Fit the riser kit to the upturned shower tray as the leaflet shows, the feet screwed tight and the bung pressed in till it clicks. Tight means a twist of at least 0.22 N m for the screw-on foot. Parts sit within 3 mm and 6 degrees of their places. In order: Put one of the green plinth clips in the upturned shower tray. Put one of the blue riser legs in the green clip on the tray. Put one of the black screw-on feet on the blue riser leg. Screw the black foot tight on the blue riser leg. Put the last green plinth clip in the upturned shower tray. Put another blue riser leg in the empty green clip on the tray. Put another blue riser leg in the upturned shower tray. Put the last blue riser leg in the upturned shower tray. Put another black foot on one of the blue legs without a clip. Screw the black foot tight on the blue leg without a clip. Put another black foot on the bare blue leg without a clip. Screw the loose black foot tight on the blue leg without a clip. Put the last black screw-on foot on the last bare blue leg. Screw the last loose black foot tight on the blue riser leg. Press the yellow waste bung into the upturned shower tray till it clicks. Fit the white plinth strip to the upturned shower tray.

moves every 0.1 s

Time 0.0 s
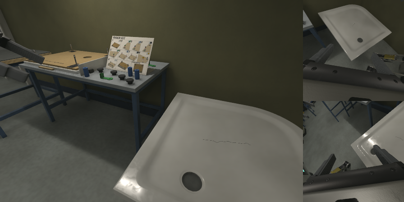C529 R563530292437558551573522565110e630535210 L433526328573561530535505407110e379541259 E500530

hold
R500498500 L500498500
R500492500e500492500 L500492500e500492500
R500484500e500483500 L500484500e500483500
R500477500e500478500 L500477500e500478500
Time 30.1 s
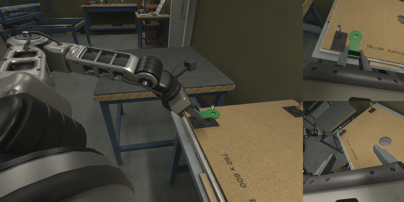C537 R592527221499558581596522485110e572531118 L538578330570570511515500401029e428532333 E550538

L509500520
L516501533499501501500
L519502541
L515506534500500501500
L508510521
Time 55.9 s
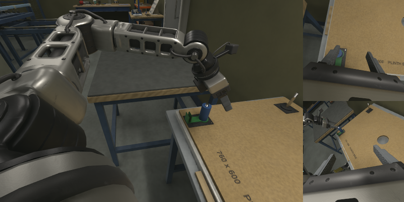C537 R592527221499558581596522485110e572532118 L560572337555583508510503401076e459521342 E550538

L523502468499505518500
L523501468499505518500
L523502468499506519500
L523502467499506519500
L523501467500505518500
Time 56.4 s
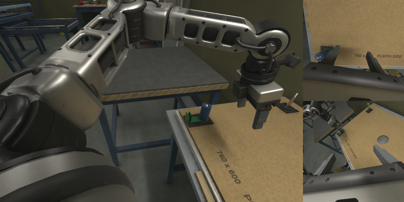C537 R593527221499558581596522485110e572532118 L573573320523597502499502400076e491513337 E550538

L521501469500505517500
L518501474499504514500
L514500480499503511500
L507500489
hold
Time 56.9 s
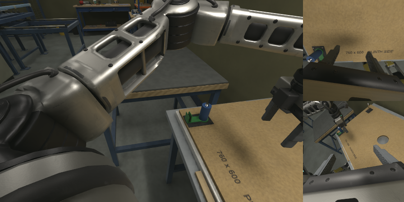C537 R592527221499558581596522485110e572532118 L582573308500600500492500400076e512513326 E550538

L500500501500500500500
hold
hold
hold
B500500496
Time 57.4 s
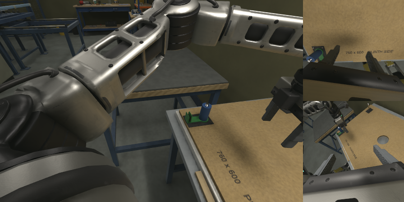C537 R593527221499558581596522485110e572532118 L582573307500600500492500400076e512513326 E550538

B500500489
B500500481
B500500473
B500500465
R500500499 L500500499 B500500458
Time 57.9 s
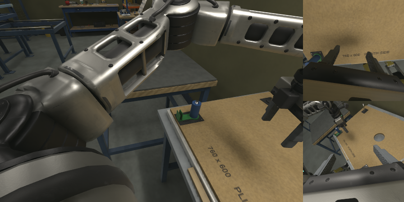C537 R593527221499558581596522485110e572532118 L582573308500600500492500400076e512513326 E550538

B500500452
B500500446
L501500500 B500500440
B500500434
B500500429
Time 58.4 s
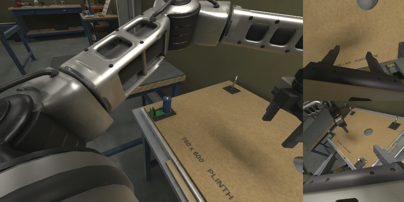C537 R592527221499558581596522485110e572532118 L582573307500600500492500400076e512513325 E550538

R500500499 B500500426
B500500423
B500500420
B500500419
L500500499 B500500418
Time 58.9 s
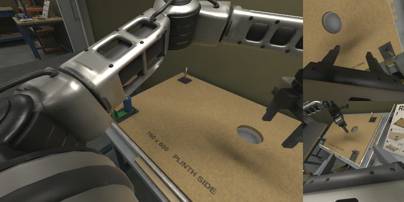C537 R593527220499558581596522485110e571532118 L582573307500600500492500400076e512513325 E550538

B500500418
B500500418
B500500419
B500500421
B500500425
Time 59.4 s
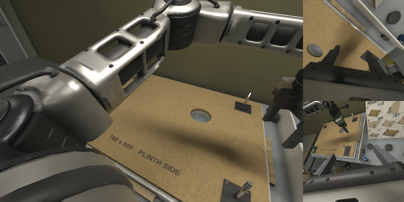C537 R593527220499558581596522485110e571532118 L582573307500600500492500400076e512513325 E550538

B500500429
B500500433
B500500437
L500500501 B500500443
R500500501 B500500449
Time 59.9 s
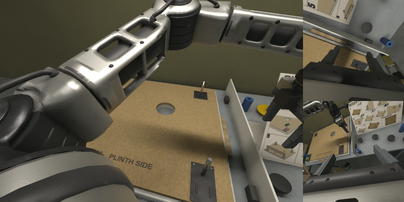C537 R593527220499558581596522485110e571532118 L582573307500600500492500400076e512513325 E550538

B500500456
L499500500 B500500463
B500500470
B500500478
L500500501 B500500486
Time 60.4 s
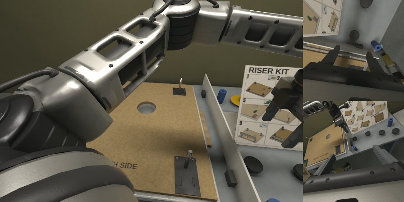C537 R593527221499558581596522485110e572532118 L582573307500600500492500400076e512513326 E550538

R500500501 B500500493
hold
hold
hold
hold
L500511500
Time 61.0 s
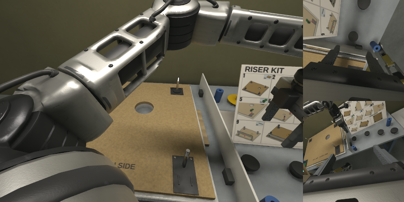C537 R593527221499558581596522485110e572532118 L582573308500600500492500400076e512513326 E550538

L501525500
L501540500
L501550500
L501555500
L501552500
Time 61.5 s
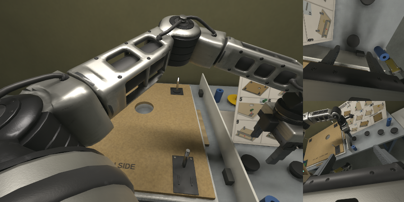C537 R593527221499558581596522485110e572532118 L582592308500600500492500400076e515524327 E550538

L501540500
L500526500
L500513500500501500500
L500504500
hold
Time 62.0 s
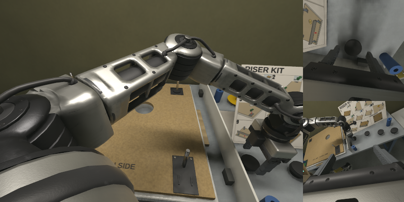C537 R593527221499558581596522485110e572532118 L582608307500600500491500400076e516531326 E550538

hold
L501511501
L502522502500499499500
L501523501
L500516500
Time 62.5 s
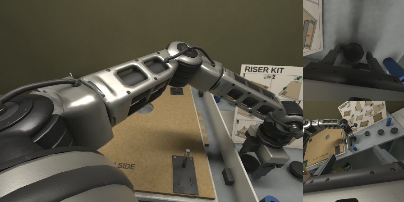C537 R593527221499558581596522485110e572532118 L583615308500600500492500400076e517535325 E550538

L500508500
L500503500
hold
hold
L500500499500500500460
L500500500500500500460
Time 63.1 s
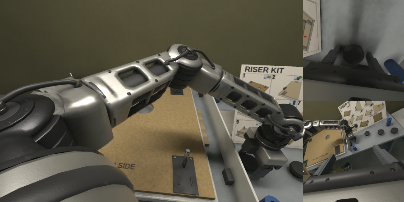C537 R593527221499558581596522485110e572532118 L583617308501600500492500400065e517536325 E550538

L500500500500500500460
L500500500500500500490
L500499500500500500490
L500499500500500500490
hold
L500500500
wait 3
L500489500
L500476500
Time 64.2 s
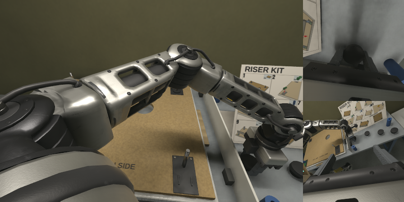C537 R593527221499558581596522485110e572532118 L583616308501600500492500400052e517535325 E550538

L500461500
L500452500e495471502
L500447500
L499446500
L496450503500499501500
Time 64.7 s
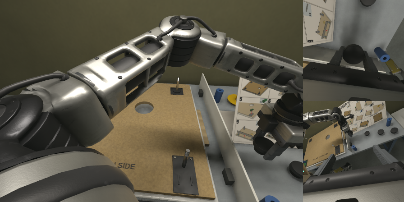C537 R593527221499558581596522485110e572532118 L583590308501600500492500400052e514521327 E550538

L491456508500497501500
L483466514500493500500
L475476520500490500500
L467487526500487500500
L461494531500485500500
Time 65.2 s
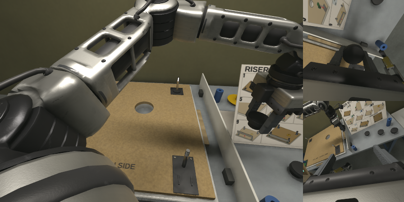C537 R593527221499558581596522485110e572532118 L572573317501600500507500400052e501513333 E550538

L458499534500484501500e456496518
L457500535500483501500e455497515
L456500535500483501500
L456500535500483501500
L456500534500483500500
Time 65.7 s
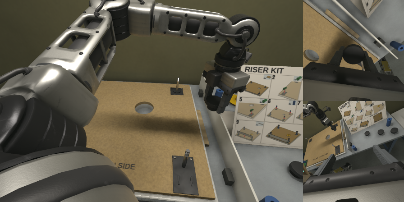C537 R593527221499558581596522485110e572532118 L548573335500600500538500408052e476513340 E550538

L456500532500483500500
L455500529500482501500
L455500526500482501500
L454500523500483500500e458508495
L454500519500483500500
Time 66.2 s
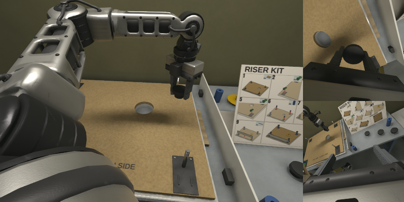C537 R593527221499558581596522485110e572532118 L523573350501600500566500425052e451518340 E550538

L453500515500482501500
L452500513500482501500
L452499509500482501500
L451499505500482500500
L451500502500481500500
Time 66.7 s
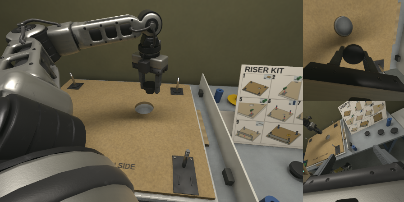C537 R593527221499558581596522485110e572532118 L496573356501600500588500452052e429529333 E550538

L450500499500481501500
L449500497500481501500
L449500494500481501500
L449500493499481501500
L448500493499481501500e476519468
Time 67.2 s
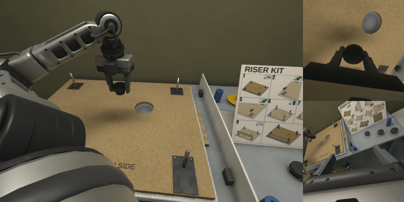C537 R593527221499558581596522485110e572532118 L469573354500600500599500486052e412545318 E550538

L448500493500481501500e474508464
L450499493500482501500e476500464
L459499494500485501500e481496469
L470499496500489500500e487496476
L484500498e494496488
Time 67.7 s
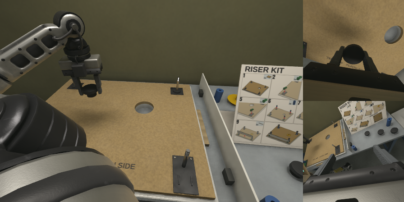C537 R593527221499558581596522485110e572532118 L445573350500600500599500517052e401546300 E550538

L495500500
L500500501500500501500
hold
B500500501
B500500508
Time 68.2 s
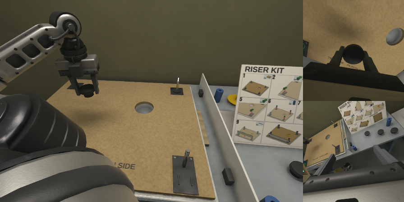C537 R593527221499558581596522485110e572532118 L444573350499600500598501518052e400545299 E550538

B500500521
L499500499 B500500535
R500500501 B500500548
B500500559
B500500567
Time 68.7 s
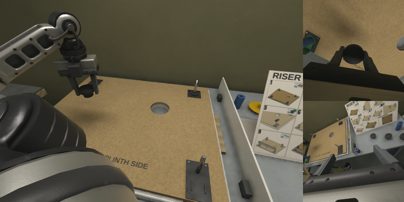C537 R593527221499558581596522485110e572532118 L443573350499600500598501518052e400545299 E550538

L499500500500499500500 B500500571
B500500572
B500500570
B500500565
B500500557
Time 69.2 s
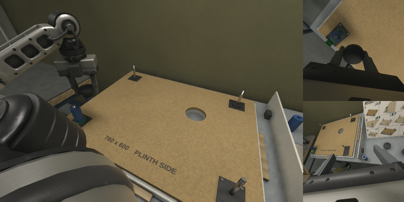C537 R593527221499558581596522485110e572532118 L443573350500600500598500519052e400545299 E550538

B500500546
L501499500 B500500533
B500500518
L501500500
R500500499 L501500501500501500500
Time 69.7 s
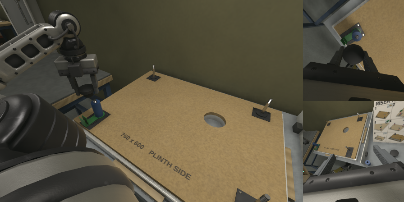C537 R593527221499558581596522485110e572532118 L443573350499600500598501519052e400545299 E550538

L501500501
hold
hold
L500502502500496500500e498495498
L500505505500491500500e498488499
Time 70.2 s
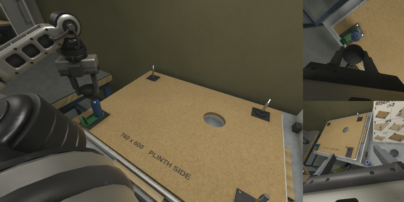C537 R593527221499558581596522485110e572532118 L444574350500600500598500520052e400544299 E550538

L500509508500486500500e497484498
L500511509500483500500e497483498
L499511510501481500500e498485499
L499511510501481500500
L500512508500485499500
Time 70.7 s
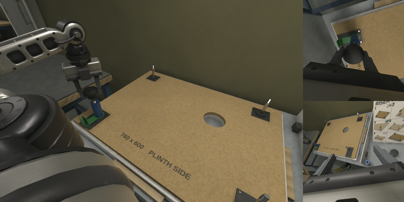C537 R593527221499558581596522485110e572532118 L443579355499600500587500550052e399537299 E550538

L500513506500489499500
L500512503
L500510501
L500507500
L500505499
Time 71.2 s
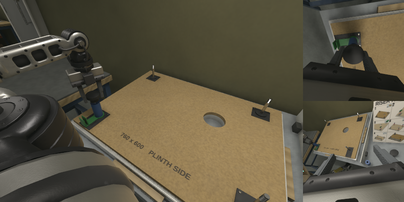C537 R593527221499558581596522485110e572532118 L443585357500600500582500558052e399536300 E550538

hold
L501501500500500500500
hold
hold
L501502500500510500500
L501503500500529500500
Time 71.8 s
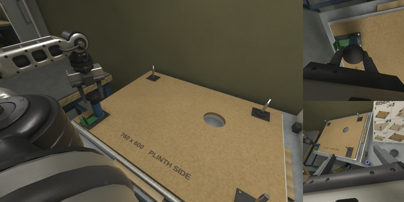C537 R593527221499558581596522485110e572532118 L443586357500600500587500548052e399536300 E550538

L501503500500543500500
L501503500500547500500
L501503500501547500500
L501503500501548500500
L501503500500548500500
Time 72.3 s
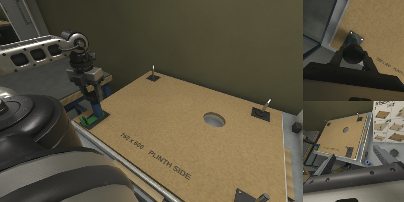C537 R593527221499558581596522485110e572532118 L443586357500600500594500465052e399534299 E550538

L501503500500548501500
L501503500500548501500
L502503500501547501500
L502503500501547500500
L502503500501548500500
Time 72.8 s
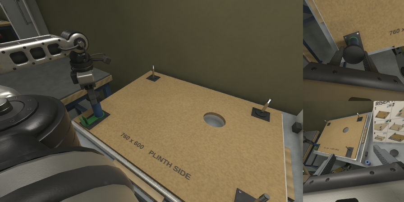C537 R593527221499558581596522485110e572532118 L443586357501600500533500406052e399532299 E550538

L502503500501548500500
L502503500501548500500
L502503499501548500500
L502503499501548500500
L502502499501548500500
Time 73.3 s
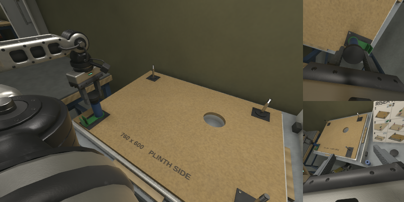C537 R593527221499558581596522485110e572532118 L443586357500600500448500415052e400530300 E550538

L502502499501548500500
L502502499501548499500
L502502499500548499500
L502502499500547499500
L502502499500547499500
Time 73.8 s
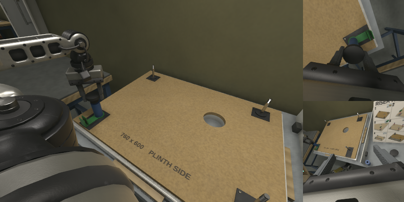C537 R593527221499558581596522485110e572532118 L443586357500600500401500486052e400529300 E550538

L502503499500548499500
L501502499500548499500
L501502499500540499500
L501502499500522500500
hold
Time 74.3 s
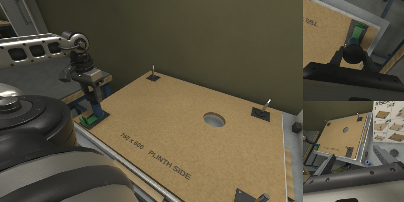C537 R593527221499558581596522485110e572532118 L443586357500600500411500546052e400528300 E550538

L501502499500502499500
hold
hold
L500500500500500500500
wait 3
L500500500500500500514
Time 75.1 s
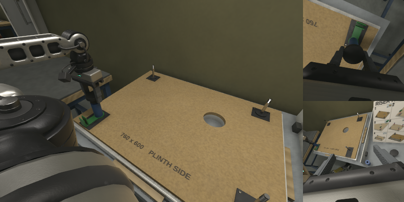C537 R593527221499558581596522485110e572532118 L443586357500600500412500547057e400528299 E550538

L500500500500500500511
hold
hold
L500500500500495500500
L501501499499476499500
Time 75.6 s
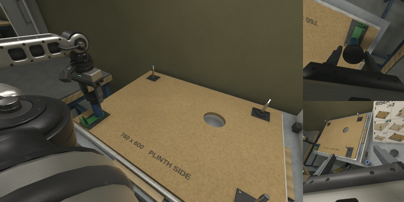C537 R593527221499558581596522485110e572532118 L443586357500600500409500540063e400528299 E550538

L501502499499457499500
L500502500500448500500e500500500
L500501500500447500500
L501500500500447500500
L500500500500447500500e500500500
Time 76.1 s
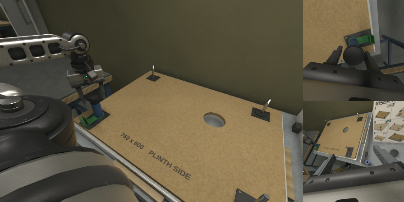C537 R593527221499558581596522485110e572532118 L444586357500600500415500448063e400527299 E550538

L500500500500447499500
L500500500500446499500
L500500500500446500500e501498501
L500500500500447500500
L500500500500447500500
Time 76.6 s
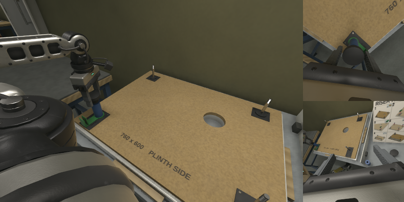C537 R593527221499558581596522485110e572532118 L443587357500600501499501400063e400526299 E550538

L500500500500447500500e500499500
L500500500500447499500
L500500500500447499500
L500500499500446500500e500500500
L501500500500446500500
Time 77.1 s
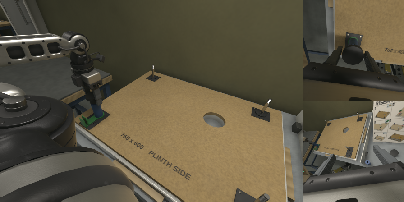C537 R593527221499558581596522485110e572532118 L443586357500600501584501446063e400525299 E550538

L500500500500447500500
L500500500500447500500
L500500500500447499500e501499501
L500500500500447499500
L500500500500447500500e500499500
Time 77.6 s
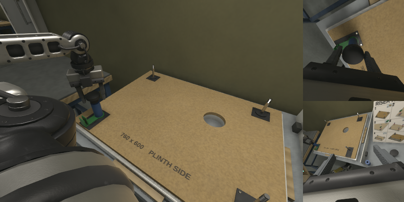C537 R593527221499558581596522485110e572532118 L443586357500600501591500542063e400523299 E550538

L500500500500447500500
L500500500500446500500
L499500500500446500500e500499500
L500500500500447499500
L500500500500447499500
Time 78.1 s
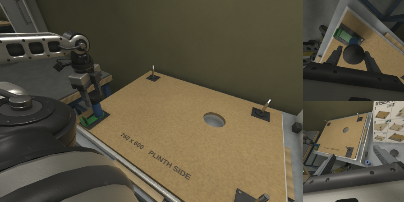C537 R593527221499558581596522485110e572532118 L443586357500600500513500599063e400522299 E550538

L500500500499447500500e500498500
L500500500499452500500
L501500500500471500500
L500500500500490500500
hold
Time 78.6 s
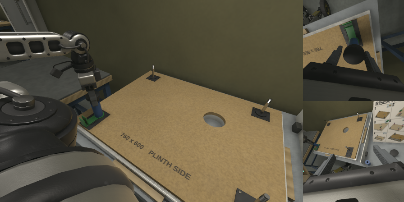C537 R593527221499558581596522485110e572532118 L443586357500600500458500591063e401521300 E550538

hold
L500500500500500500484
hold
hold
hold
L501500499500506500500
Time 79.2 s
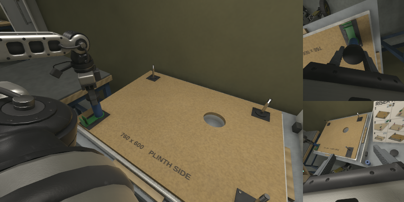C537 R593527221499558581596522485110e572532118 L443586357500600500458500591052e401521300 E550538

L501500499500525500500
L501500499500544500500e499506500
L501500499500553500500
L501500499500554500500
L501500499500554500500
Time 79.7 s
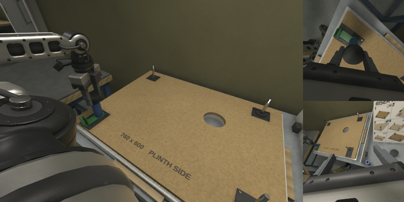C537 R593527221499558581596522485110e572532118 L443586357500600500531500595052e401522300 E550538

L501500500500554500500e500504501
L501500500499555500500
L501500500499555500500
L501500500500554500500e500504501
L501500500500554500500
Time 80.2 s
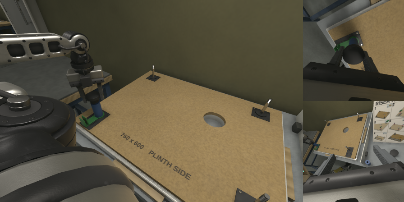C537 R593527221499558581596522485110e572532118 L443586357500600500597500524052e400524299 E550538

L501500500500554500500
L501500500500554500500e500504501
L502500500500554500500
L502500500500555500500
L502500500500555500500e500504501
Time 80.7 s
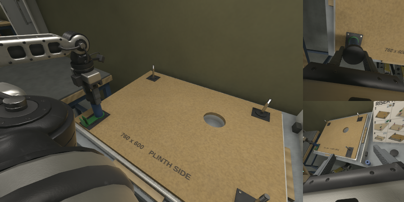C537 R593527221499558581596522485110e572532118 L443587357500600500579500438052e400525300 E550538

L502500500500554500500
L502500500500554500500
L502500500500555500500
L502500500500555500500e501503502
L502500499499554500500
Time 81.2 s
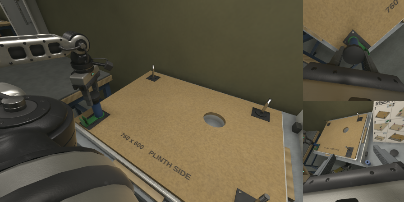C537 R593527221499558581596522485110e572532118 L443587357499600500489500401052e400526300 E550538

L502500499499554499500
L502500499499554499500e499503499
L502500499499554500500
L502500499500555500500
L502500499500555500500e500504501
